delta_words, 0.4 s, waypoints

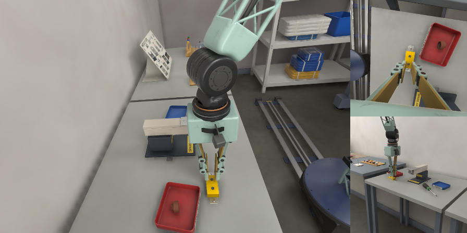R 59 509 390, 1 100 0, -100 1 6, 19. Camera 570, -7 58 81, 99 11 0

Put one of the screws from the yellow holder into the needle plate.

R left 1 down 21 tipaway 0
